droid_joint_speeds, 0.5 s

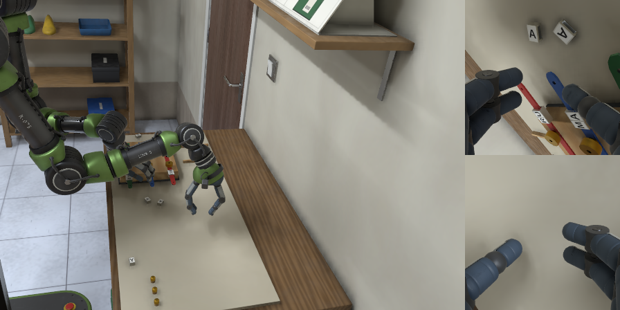R joints -9 16 90 -23 -76 -160, 600 -206 126, -12 -17 -98, -96 28 7, 35, tips 0 -27 146, 12 26 147, -12 25 147. L joints -39 -5 109 -21 -110 0, 451 31 99, 63 -7 -77, -58 62 -53, 35, tips 0 26 145, 12 -25 146, -12 -25 147. Torso joints 759. Base. Camera 320 -1244 957, 28 82 -51, 96 -27 10

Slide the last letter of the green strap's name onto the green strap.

[0.00, 0.00, 0.00, 0.00, 0.00, 0.00, 0.72, 0.000, 0.000, 0.000, 0.000, 0.000, 0.000, 0.000, 0.000, 0.000, 0.30, 0.35, -0.35, 1.16, 0.05, 1.74, 0.72, 0.000, 0.000, 0.000, 0.000, 0.000, 0.000, 0.000, 0.000, 0.000, 0.000, 0.000, 0.000, 0.000]
